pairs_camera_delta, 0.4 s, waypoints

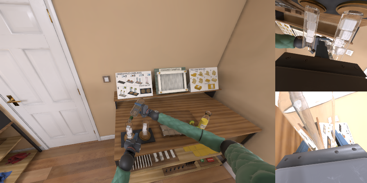R -16 154 906, -83 -28 48, 2 -88 -48, 75. L -9 348 735, 27 -37 89, -96 -14 23, 0. Base. Camera 802, 0 -86 -51

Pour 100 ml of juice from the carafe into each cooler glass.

R: position x=+1 y=+12 z=+7 rotation rx=-5.2 ry=-0.7 rz=+1.3 grip=-19 | L: position x=+0 y=+0 z=+0 grip=+1
